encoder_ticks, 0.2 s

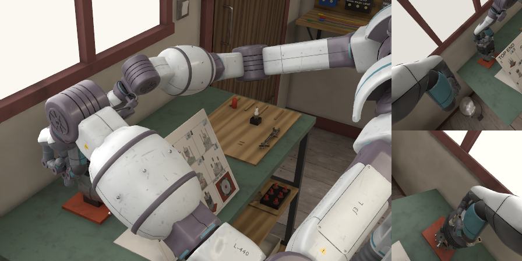R joints 81 16 -69 86 35 -77 52, 811 115 251, 6 1 -100, 98 21 7, 0, tips 22 43 133, 27 71 135, 9 55 79. L joints 57 64 -19 98 81 -83 -11, 678 474 401, 0 0 -100, -87 50 0, 0, tips 29 -55 100, 26 -61 154, 8 -55 93. Torso joints 539. Base. Camera 178 1207 1038, 25 -82 -51, -95 -31 3
2968,2225,1268,3028,2445,1175,2638,0,22,43,133,27,71,135,9,55,79,2701,2776,1833,3165,2964,1106,1926,0,29,-55,100,26,-61,154,8,-55,93,539,0,0,2048

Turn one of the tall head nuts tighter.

2967,2215,1270,3023,2431,1151,2671,0,28,61,124,31,55,126,9,55,79,2700,2776,1833,3164,2965,1107,1925,0,30,-55,100,26,-60,154,8,-55,93,539,0,0,2048
